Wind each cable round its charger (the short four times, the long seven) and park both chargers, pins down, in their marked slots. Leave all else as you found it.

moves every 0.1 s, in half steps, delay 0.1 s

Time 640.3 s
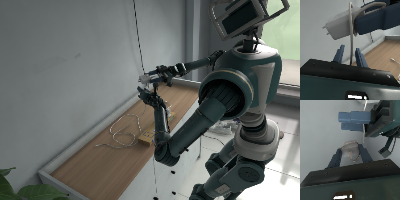C530 R487623529410500457541529414052e606623581 L478643533456500590576553538025e506653409

R500498500496500498500 L512502503
R500500500475498487500 L508500504
R500500500448496475500
R500498502424498464500 L498500502500500500497
R500500500407500455500 L498500502
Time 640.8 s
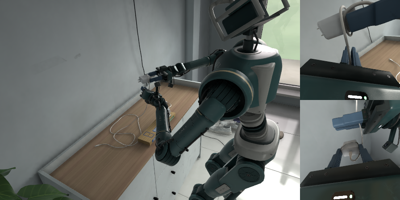C530 R487623529410500456544500410052e606621581 L480643534456500590576553537007e506654409

R500498500399500452500 L498500504
R500496498399500452500 L498504504500500500505
R500492500397500452500 L498506502
R502498500399500450500 L498502502
R500500500397500450500
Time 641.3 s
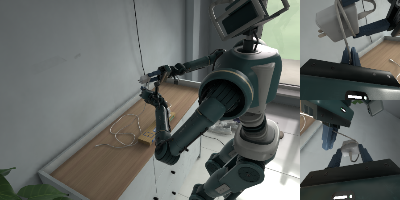C530 R487623529410499456522413456052e606621582 L479643534456500590576553537006e506653410

R500502500399500450500
R500500500397500450500e491462511
R500498500403500451500
R500500500424502462500
R500500500446504473500
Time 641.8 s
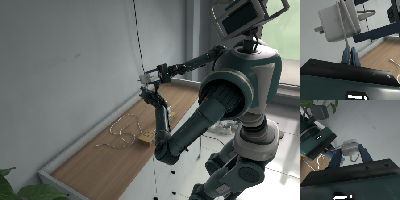C530 R487623529410500456479413544052e604615583 L479643535456500590576553538006e506653411

R500500500459508478500
R500498500461508480500
R500500502457508478500
R500500502434506470500
R500498500410502461500
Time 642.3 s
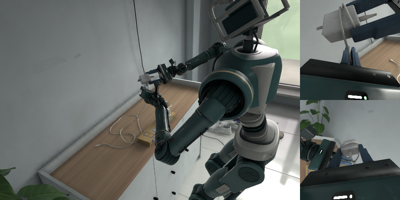C530 R487623529408502462467446578052e603610584 L479643535456500590576553537006e506653411

R500500498397500458500
R500498500395500456500
R500498500397496456500
R500498498397492458500 L498500498
R500498498397494456500
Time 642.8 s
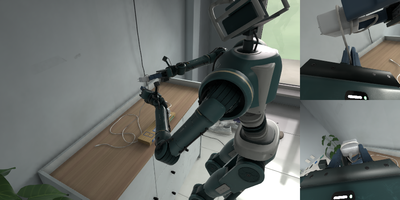C530 R487623529410501457465555576052e606621582 L479644534456500590576553537006e506653410

R500498500397498454500 L500500500
R502500500399500452500
R502500500399500450500
R500498500399500450500 L500500500502500496500
R498498500399500450500 L500500500504500494500
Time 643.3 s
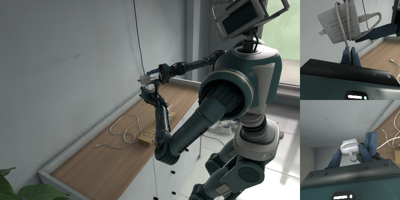C530 R487623529410500456503600492052e606622581 L479643535456500590577552538006e506653410

R500500500399500450500 L500500500504500494500
R500500500399500450500 L500500500504500494500
R500500500399500450500 L500500498504500494500
R500498500399500450500 L500500498502500494500
R500498500399500452500
